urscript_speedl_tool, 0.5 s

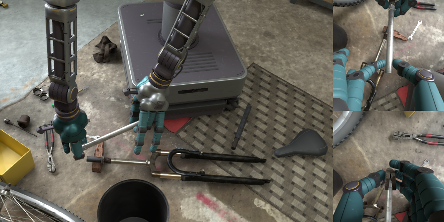R -281 1254 834, 1 100 -1, -36 1 93, 20, tips 0 -22 230, 37 15 231, 0 27 234, -37 20 233. L -45 1174 917, -34 93 -14, -36 1 93, 15, tips 0 25 231, 37 -130 230, 0 -18 234, -37 -124 232. Camera 1402, 5 76 65, 100 -7 0

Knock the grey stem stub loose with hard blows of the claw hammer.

speedl(in_tool([0.011, 0.002, -0.049, 0.00, 0.11, 0.00]), a=5) # right
rq_move(248) # right
set_thumb([0.000, -0.006, 0.005]) # right
set_index([0.000, 0.000, 0.000]) # right
set_middle([0.000, 0.004, 0.003]) # right
set_ring([0.000, 0.000, 0.000]) # right
speedl(in_tool([-0.001, 0.000, 0.000, 0.00, 0.00, 0.00]), a=5) # left
rq_move(254) # left
set_thumb([0.000, 0.000, 0.000]) # left
set_index([0.000, 0.000, 0.000]) # left
set_middle([0.000, 0.000, 0.000]) # left
set_ring([0.000, 0.000, 0.000]) # left
